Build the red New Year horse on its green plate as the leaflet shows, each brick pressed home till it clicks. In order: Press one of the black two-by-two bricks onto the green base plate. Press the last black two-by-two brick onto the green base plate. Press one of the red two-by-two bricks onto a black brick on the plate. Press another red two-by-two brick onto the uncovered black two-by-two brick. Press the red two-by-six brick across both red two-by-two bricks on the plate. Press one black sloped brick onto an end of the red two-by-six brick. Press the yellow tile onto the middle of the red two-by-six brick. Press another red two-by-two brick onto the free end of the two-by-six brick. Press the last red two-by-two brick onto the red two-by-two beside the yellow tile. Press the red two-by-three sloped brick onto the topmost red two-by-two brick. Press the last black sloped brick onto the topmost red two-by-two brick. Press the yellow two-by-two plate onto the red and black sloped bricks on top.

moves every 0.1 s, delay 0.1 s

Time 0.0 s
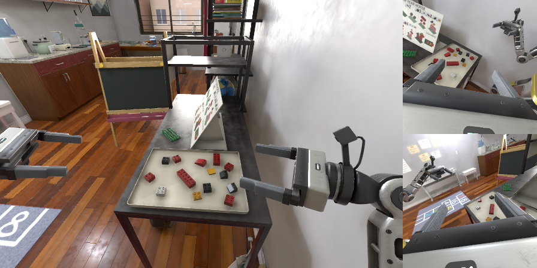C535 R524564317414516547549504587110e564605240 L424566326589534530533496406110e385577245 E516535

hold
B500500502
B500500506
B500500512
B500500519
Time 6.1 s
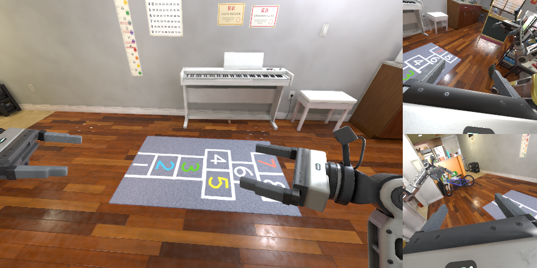C535 R524564317414517547549504587110e563605237 L424566326589534530533496406110e384577240 E516535

B567498479
B563499480
B559499481
B554499483
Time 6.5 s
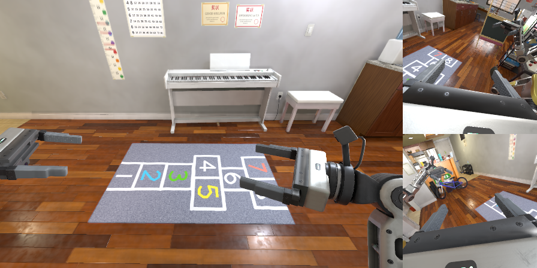C535 R524564317413516547549504587110e563605237 L424566326589534530533496406110e384577241 E516535

B548499485
B542499486
B536500488
B529500491
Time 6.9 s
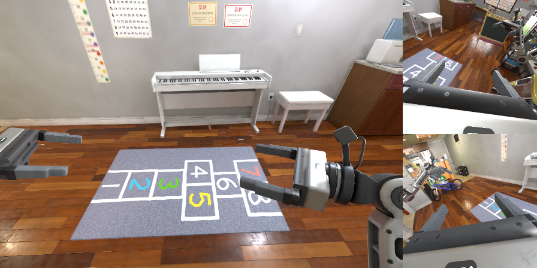C535 R524564317413517547549504587110e564605238 L424566326589534530533496406110e384577242 E516535

B521500494
B513500496
hold
hold
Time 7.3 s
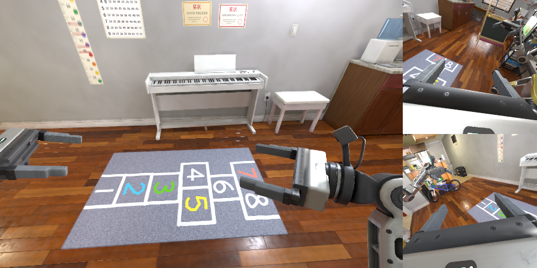C535 R524564317413516547549504587110e564605239 L424566326589534530533496406110e385577244 E516535

hold
hold
hold
hold
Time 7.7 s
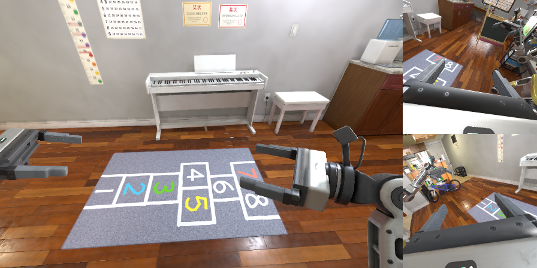C535 R524564317414516547549504587110e564605240 L424566326589534530533496406110e385578245 E516535

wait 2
R501500502501501499500
R502501504502502498500
R504502508503504496500
R506502511505506494500
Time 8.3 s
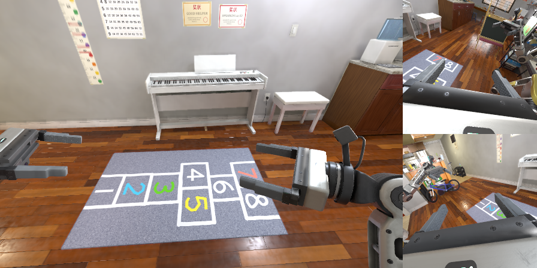C535 R524564318414517549550502587110e565605240 L424566326589534530533496406110e385578245 E516535

R508502514507507492500
R510502517509508490500e509498501
R513502519511510488500e511498501
R516501521513511486500e510498501
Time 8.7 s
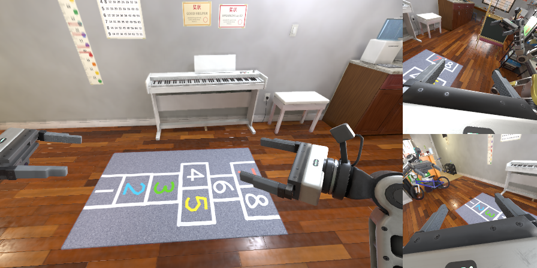C535 R528565324422521559558488581110e567605241 L424566326589534530533496406110e385578245 E516535

R518499523514512484500e509497501
R521496524516513481500e510496501
R524492523519514478500e512496501
R526488522521514475500e513496502
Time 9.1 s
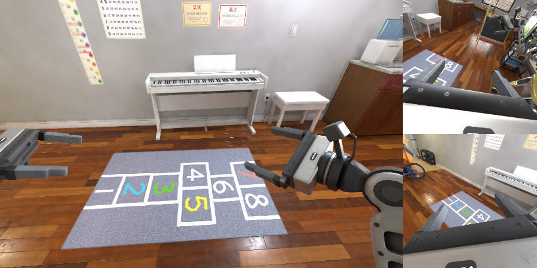C535 R535565334439523576564457564110e571603241 L424566326589534530533496406110e385578245 E516535

R528484520522514473500e513496502
R528479518523514471500e513495502
R527472515525514468500e514494501
R525467510526514465500e515493501
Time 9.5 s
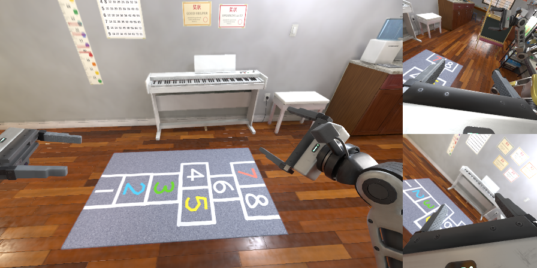C535 R547558343465514592548418531110e577601242 L424566326589534530533496406110e385578245 E516535

R520462505527514462500e516493501
R514458500528514459500e516493501
R507456494529514457500e516492500
R499455488530513456500e516492500
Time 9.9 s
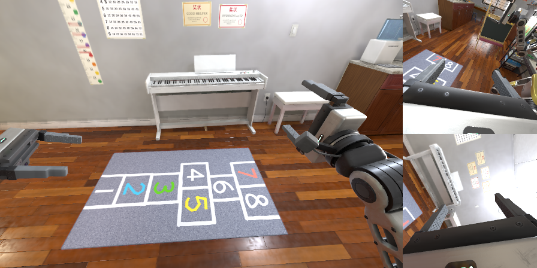C535 R556542345486488598497401488110e584598243 L424566326589534530533496406110e385578245 E516535

R490457483530512454500e516491500
R481461478530512452500e516490500
R473467474530512451500e516490499
R465476472531512451500e516489499
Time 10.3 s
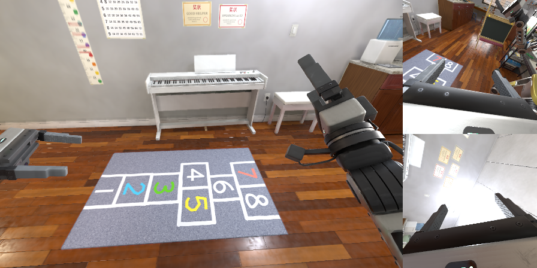C535 R552524338483455588433440456110e591594243 L424566326589534530533496406110e385578245 E516535

R459486471531511450500
R456498471530510449500
R455509471530510450500
R456520474530509451500
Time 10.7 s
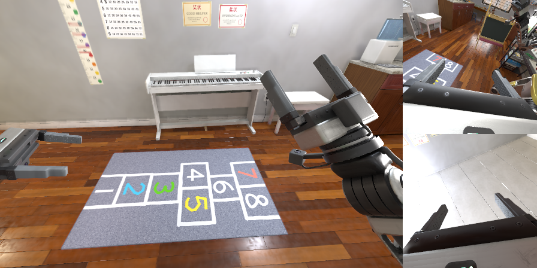C535 R535517326455441568411523461110e598589242 L424566326589534530533496406110e385578245 E516535

R459530477529508451500e515487498
R465540480528506451500e515486497
R472547484527505452500e514487496
R480551489525505454500e512488497
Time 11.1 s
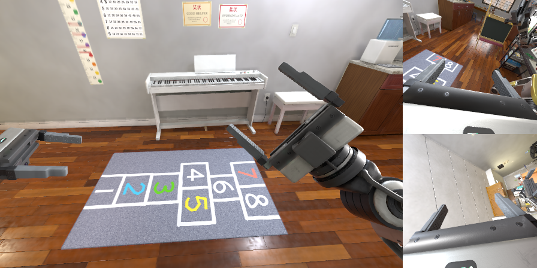C535 R517530316425460552451587496110e604584241 L424566326589534530533496406110e385578245 E516535

R488554493524504455500e511488497
R496554497523503457500e511488496
R504553500521502459500e510488496
R511550502518502461500e509489496
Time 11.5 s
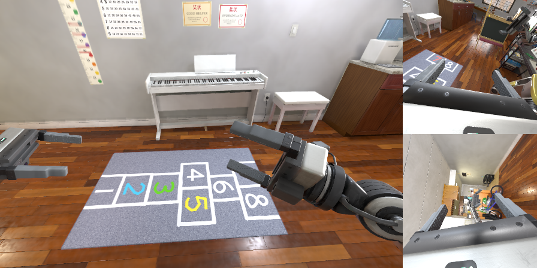C535 R512553312413498549516593532110e609579239 L424566326589534530533496406110e385577245 E516535

R517546504516502463500e509490496
R520541505515501465500e508491497
R523536506513500468500
R525531506511500471500
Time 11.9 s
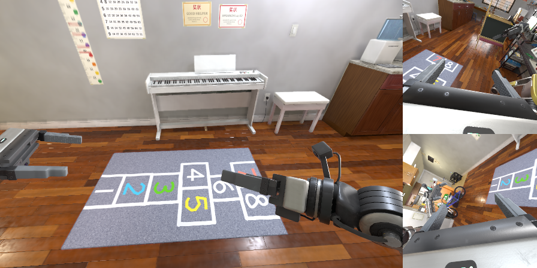C535 R518573314422531555561560552110e613575237 L424566326589534530533496406110e385578245 E516535

R525526506510501474500
R523521506509501477500
R521517505507501480500
R519513504505501483500
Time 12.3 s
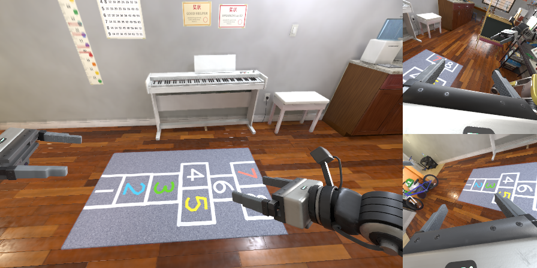C535 R528584316439549562578523558110e615571236 L424566326589534530533496406110e385578245 E516535

R516509503504500487500
R512507502503500491500
R508504502502500494500
R504502501
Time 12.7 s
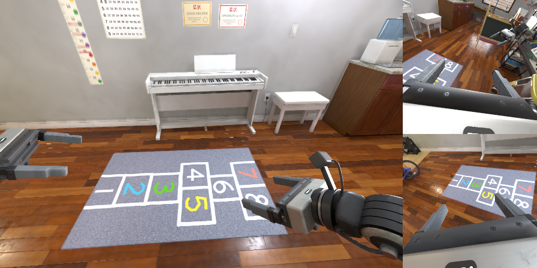C535 R535588318450556566581503559110e617570235 L424566326589534530533496406110e385578245 E516535

R501500500500500499500
hold
hold
hold
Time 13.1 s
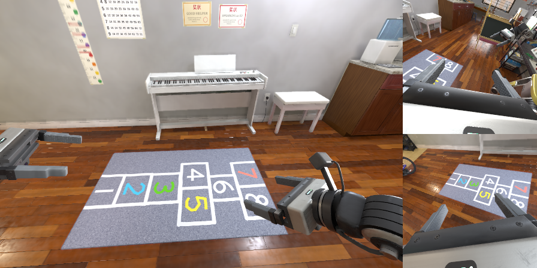C535 R536589318452557566581500559110e617569235 L424566326589534530533496406110e385577245 E516535

B501500497
B504500489
B510500476
R501501501500501500500 L501500501 B517499462
B522499449
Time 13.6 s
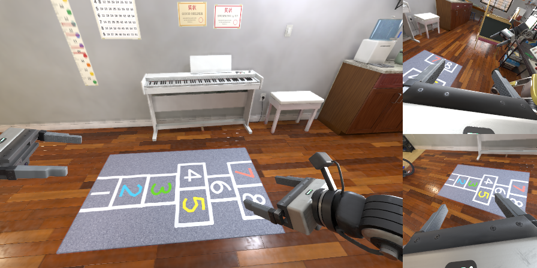C535 R536589318452557566581500559110e617569235 L424566326589533530533496406110e385578245 E516535

R501501500 L502500501 B526499439
B529498432
R501500500 B531498427
L501500501 B532498425
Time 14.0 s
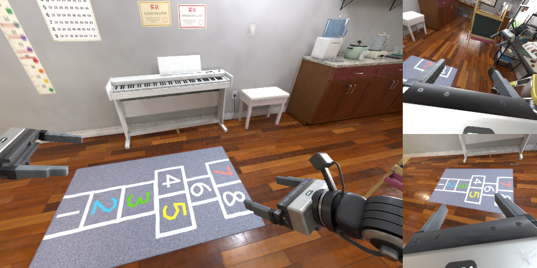C535 R537589318453557567581500558110e617570235 L424566326589534530533496406110e385578245 E516535

B532498425
B531498428
B529498433
B525498441
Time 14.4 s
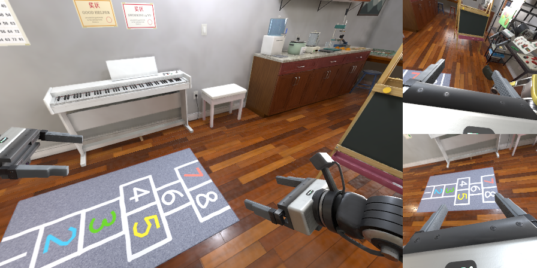C535 R537589318452557567581500558110e617569234 L424566326589534530533496406110e385577245 E516535

B520499452
L499500499 B515499464
B510500477
R499500500 L499500499 B504500490
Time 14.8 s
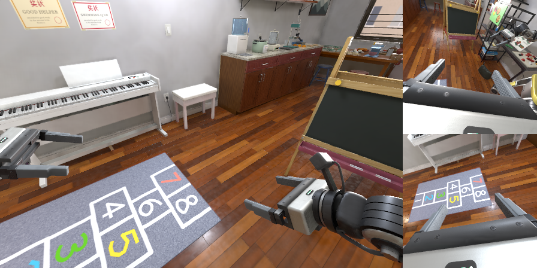C535 R537589318452557567581500558110e617569234 L424566326589534530533496406110e385577245 E516535

R498500500 L498500498 B503500494
B508500488
B515500476
L502500503 B522499466
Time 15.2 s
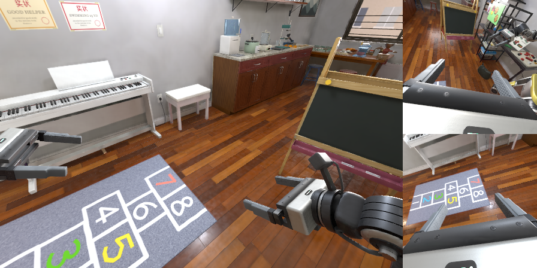C535 R536589318452557567581500558110e617570236 L424566326589533530533496406110e385578245 E516535

R501500500 B528499457
B533499448
L501501501 B537498441
B541497434
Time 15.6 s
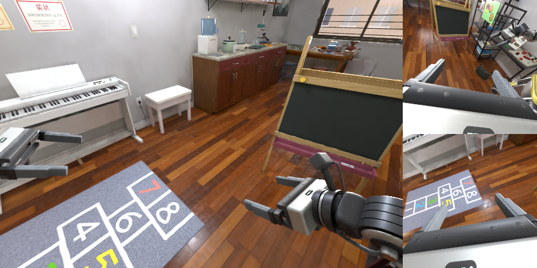C535 R537589318453557567581500558110e617570235 L424566326589534530533496406110e385577245 E516535

R501500500 B545497429
B548497424
B550497421
B551496419
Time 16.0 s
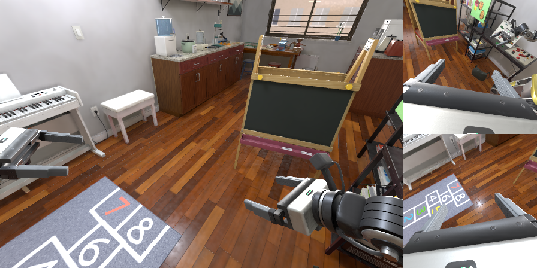C535 R537589318453557567581500558110e617569235 L424566326589534530533496406110e385577245 E516535

R501500500 L501499500 B551496419
B550496419
B549496421
B548496424
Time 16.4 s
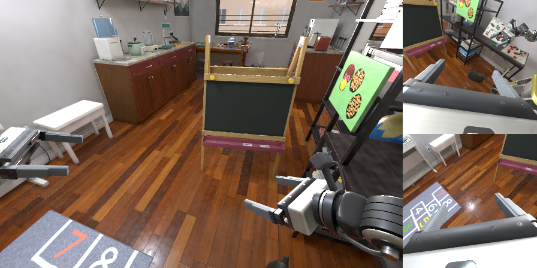C535 R537589318452557567581500558110e617569234 L424566326589534530533496406110e385577245 E516535

B545497429
B542498434
L499500499 B537498440
B533498448
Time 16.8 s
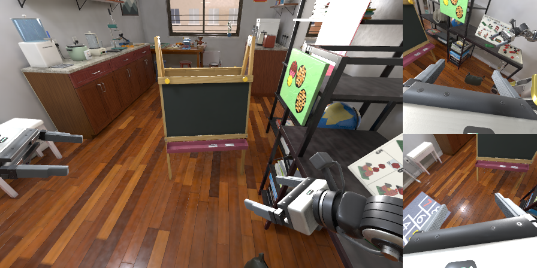C535 R537589318452557567581500558110e617569234 L424566326589534529533496406110e385577245 E516535

B527499456
R499500500 B522500465
B516500474
L499500499 B510500485
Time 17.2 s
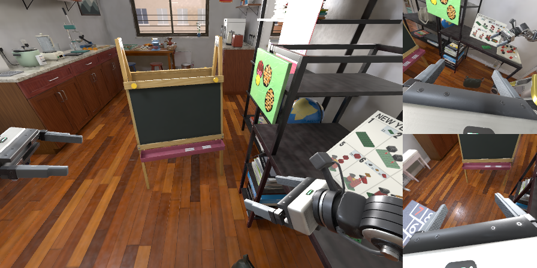C535 R537589318452557567581500558110e617569234 L424566326589534530533496406110e385577245 E516535

R499500500 L499500498
hold
hold
R501500500
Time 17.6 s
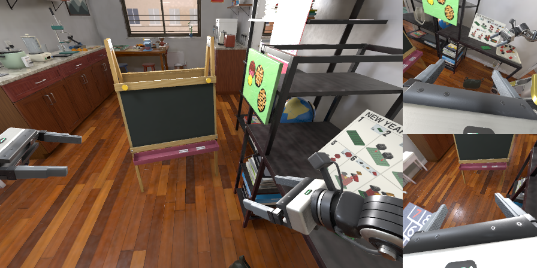C535 R536589318452557567581500558110e616570235 L424566326589534530533496406110e385578245 E516535

L500500501
hold
hold
hold
R500503500 L500503500
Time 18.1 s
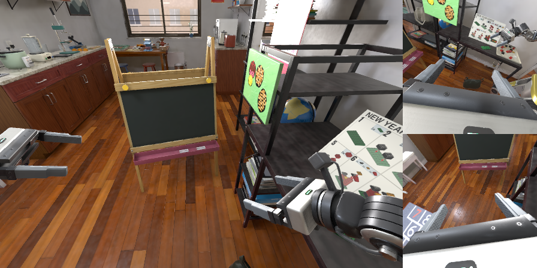C535 R536589318452557567581500558110e617570235 L424566326589534530533496406110e385578245 E516535

R500510500e500509500 L500510500e500509500
R500517500e500518500 L500517500e500518500
R500520500e500522501 L500520500e500522501
R500516500e500518501 L500516500e499518501
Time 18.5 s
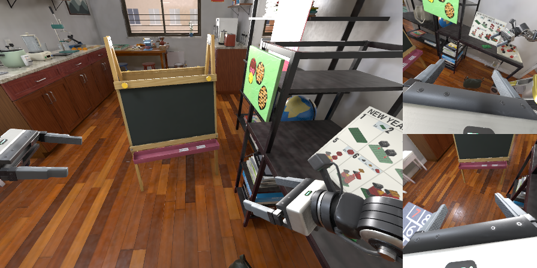C535 R537590318452557567581500558110e616569235 L424567326589534530533496406110e385577245 E516535

R500509500 L500509500e499510500
hold
hold
hold
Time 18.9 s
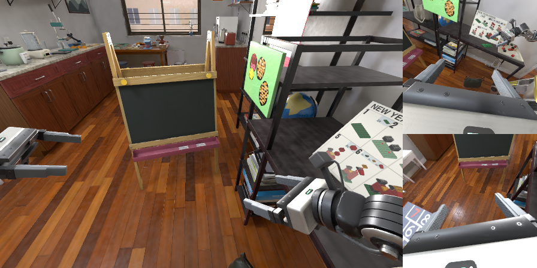C535 R536589318452557567581500558110e617570235 L424566326589534530533496406110e385577245 E516535

hold
hold
E490501
E469503
E438506
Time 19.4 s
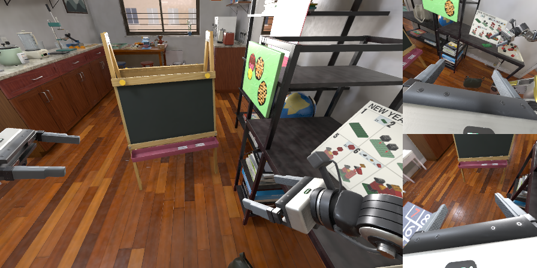C535 R535589319451557566580500560110e616570237 L422566325589534531535496406110e385577243 E515535

E405509
E377512
E356514
E346515
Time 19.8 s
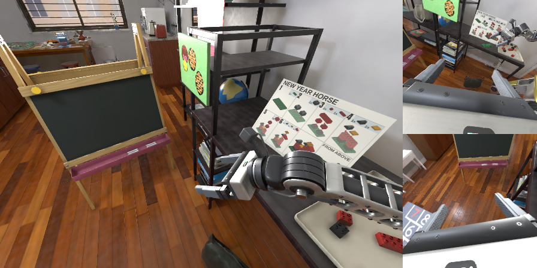C538 R497588326429557541550500586110e604569284 L391565287569534564569496428110e389577197 E492537

E345515
E355514
E375512
E404509
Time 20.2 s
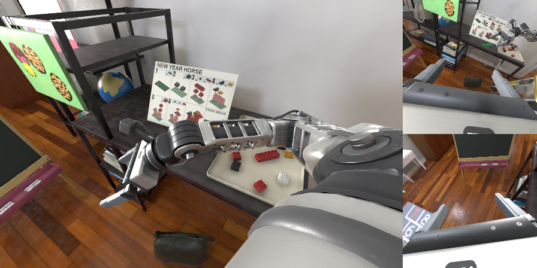C541 R440587306419557490487500599110e551568338 L379564211516534593599496484110e433575138 E454541

E439506
hold
hold
hold
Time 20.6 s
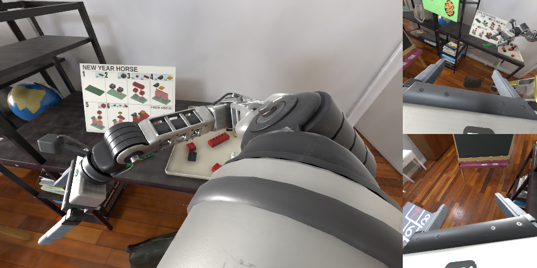C543 R422586288424557468461500592110e521567348 L389564180491534594599496511110e460575124 E439543

hold
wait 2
R502501505500503499460
R505502512501506498460
R510503522502511496460
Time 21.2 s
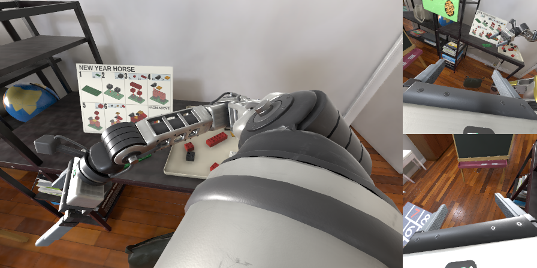C543 R422587289424558469462500593099e521567348 L390564179490534594599496512110e461575124 E438543

R515505532501517495476
R520508545501523493500
R525511554501528490500
R528514558500531489500e523482504
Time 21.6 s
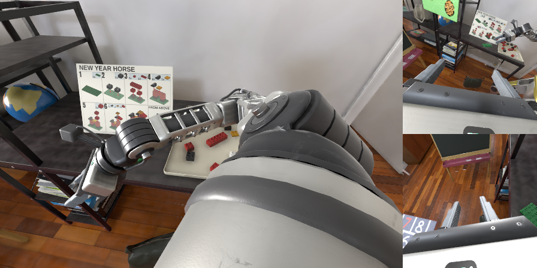C543 R428589302424564488485501599046e528564349 L390564179490534594599496512110e461575124 E438543

R529516560499532489500
R531516558498532489500
R533516555497532490500
R536515549496533491500
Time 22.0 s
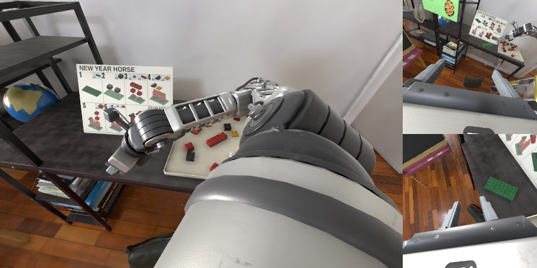C543 R441595327437575520531501595046e538557351 L390564179490534594599496512110e461575124 E438543

R538514542496533492500
R540513535496533494500
R542512530495533495500
R543511525494533496500
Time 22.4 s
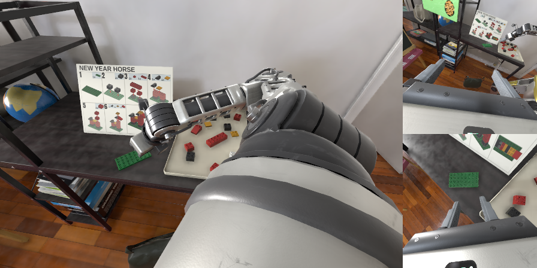C543 R457601346461583540572500569046e545551351 L390564179490534594599496512110e461575124 E438543

R542510522494533496500
R541512519494533497500
R540514517494532498500
R534518514495528499500
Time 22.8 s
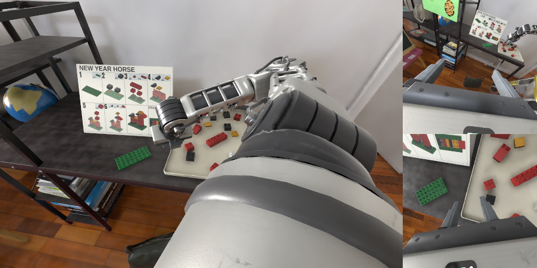C543 R475606356487588545596500527046e550544351 L390564179490534594599496512110e461575124 E438543

R526522510496522499500
R516527505497514500500
R508528502499507500500
R503521501
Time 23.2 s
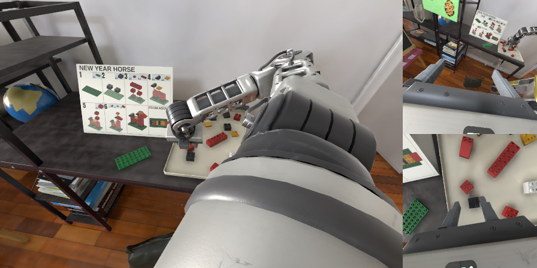C543 R486615360502591541600500494046e552541350 L390564179490534594599496512110e461575124 E438543

R500512500500500500500
hold
hold
hold
